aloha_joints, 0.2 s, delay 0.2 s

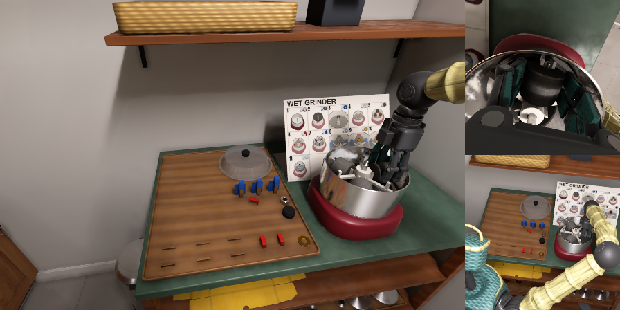R joints 149 36 19 104 -47 -62 103, 719 -349 158, 0 0 -100, -97 -23 0, 59. Torso joints 559. Base. Head 8 34. Camera 138 11 566, 82 11 -56, 14 -99 0
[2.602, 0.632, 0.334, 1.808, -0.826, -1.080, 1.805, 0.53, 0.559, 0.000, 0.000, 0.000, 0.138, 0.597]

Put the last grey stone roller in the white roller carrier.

[2.585, 0.632, 0.327, 1.817, -0.838, -1.052, 1.812, 0.44, 0.558, 0.000, 0.000, 0.000, 0.136, 0.597]
